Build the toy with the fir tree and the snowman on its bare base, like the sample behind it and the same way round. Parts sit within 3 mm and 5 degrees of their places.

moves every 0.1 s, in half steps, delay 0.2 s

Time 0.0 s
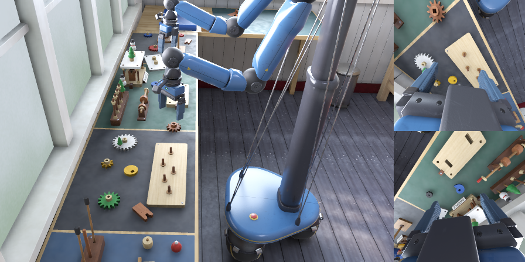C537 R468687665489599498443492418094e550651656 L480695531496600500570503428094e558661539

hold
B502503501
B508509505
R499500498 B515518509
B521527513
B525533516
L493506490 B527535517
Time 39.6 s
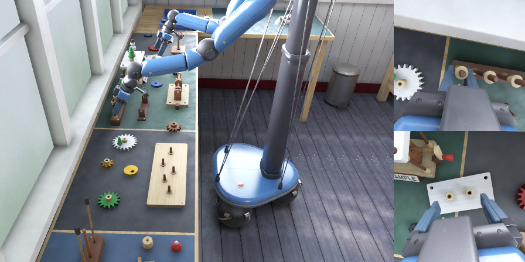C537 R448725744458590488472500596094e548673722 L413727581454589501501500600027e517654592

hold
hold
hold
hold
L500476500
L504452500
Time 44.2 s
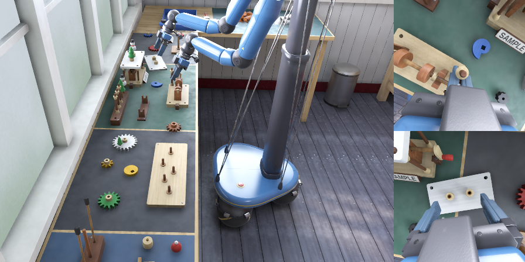C537 R448725744458590488472500596094e548673722 L475729666457589485466500594008e559675621

L500502500500500500510
hold
hold
L500500500
L505486502
L516464506
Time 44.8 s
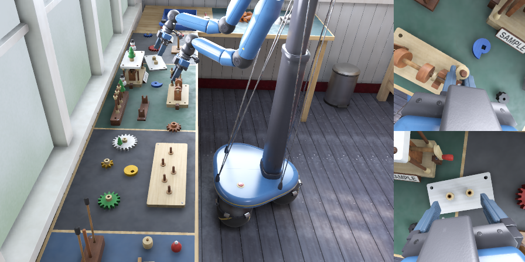C537 R448725744458590488472500596094e548673722 L475730666457589485466500594018e559675621

L527440509500502500500
L534422510500504500500
L518420491500504500509
L482430462498506501500
L454448440498508501500
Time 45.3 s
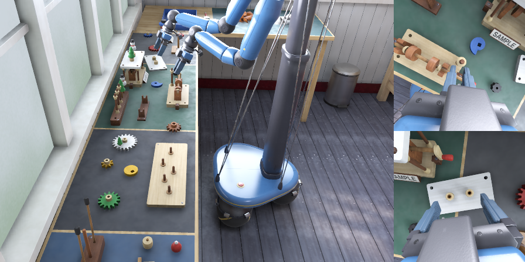C537 R448725744458590488472500596094e548673722 L480718668457589486468499595018e561676620

L441464428500508500500
L438478426500508500500
L438490426498508501500
L439496423499510503500
L439498423499510503500
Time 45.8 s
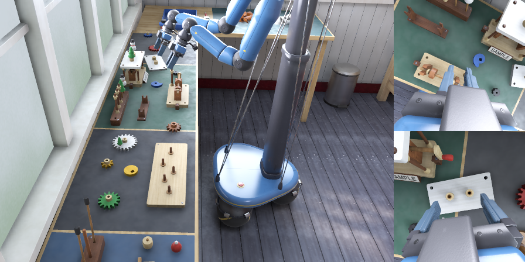C537 R448725743458590488472500596094e548673722 L469705652455589489475499597027e558676616

L439498423499510503500
L437500424501510502500
L437500424501510502500
L439500423499510503500
L439498423499510503500
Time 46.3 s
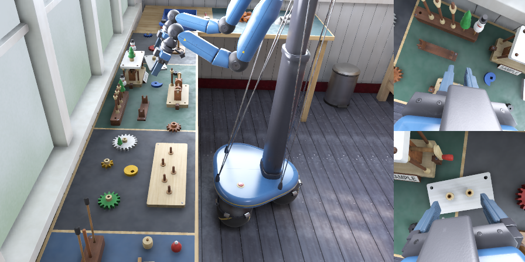C537 R448725744458590488472500596094e548673722 L451704631453588493484499599027e552675611

L439498423499510503500
L439502425499510503500
L439512425499508503500
L441528428499508503500
L446542435498508501500
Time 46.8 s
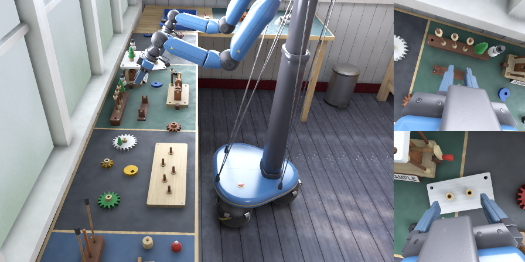C537 R448725744458590488472500596094e548673722 L434705609451587498494500600027e540671605

L456546446498506501500
L470538461
L482524477501502502500
L494508492
hold
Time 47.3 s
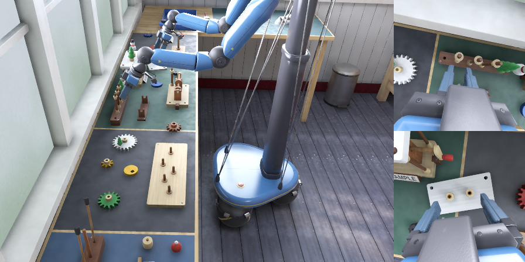C537 R448725743458590488472500596094e548673722 L420715593450587500500500600027e529665598

hold
hold
hold
L490518503
L480536505498498501500
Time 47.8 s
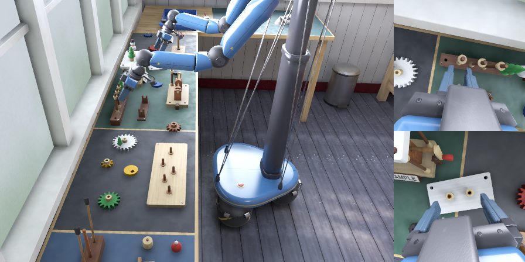C537 R448725744458590488472500596094e548673722 L419716592450587501501500600027e529664598

L478540504
L480536501
L484528499
L487518500
L494510501
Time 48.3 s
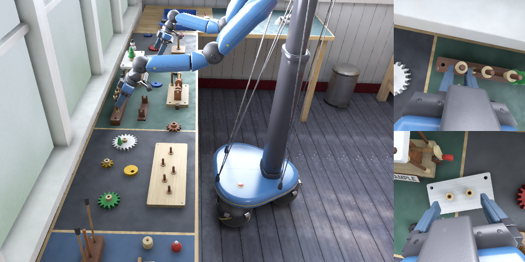C537 R448725744458590488472500596094e548673722 L414725592450586500500501600027e523660598

hold
hold
L502498499500500500473
hold
hold
hold
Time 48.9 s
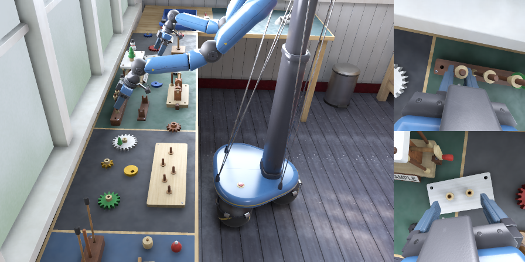C537 R448725744458590488472500596094e548673722 L413727592450586500500501600027e520658598

hold
hold
hold
hold
L500476500
L505452502500502500500
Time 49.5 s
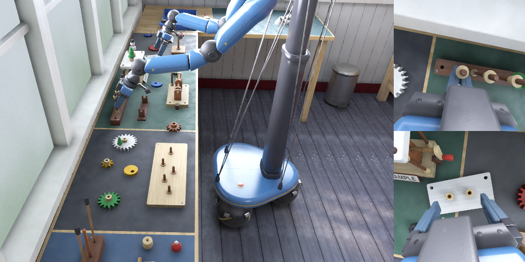C537 R448725744458590488472500596094e548673722 L413727592450586500500501600008e520658598

L529442501499506498500
L557444504501510497500
L580466519502512499500
L594488535500514500500
L598502546500516500500
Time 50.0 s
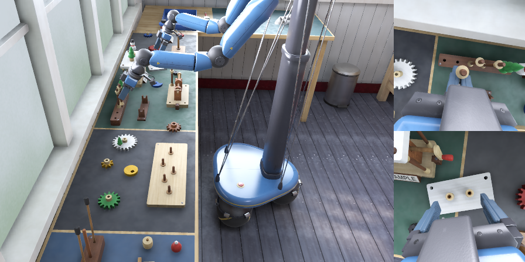C537 R448725744458590488472500596094e548673722 L422714593450587502506500600008e528664598

L594506553500516500500
L593510555500516500500
L593512555501518497500
L593510555502518499500
L592510553500516500500
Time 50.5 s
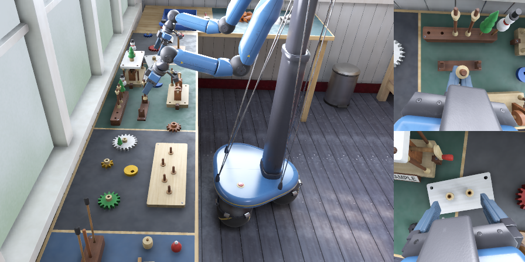C537 R448725744458590488472500596094e548673722 L448715606451587509520501598008e553676601

L594510553500514500500
L586512550500512500500
L558524532500508500500
L525536515502504499500
L506528504502502499500
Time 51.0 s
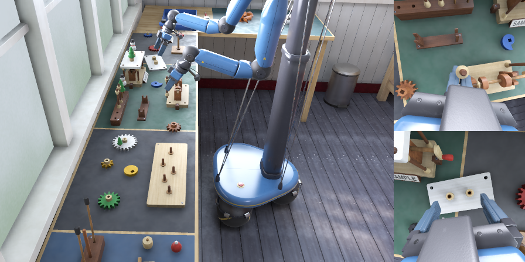C537 R448725744458590488472500596094e548673722 L472718620453587516533501594008e577680602

L500510500
hold
hold
L503504501501500502500
L504510503502500504500
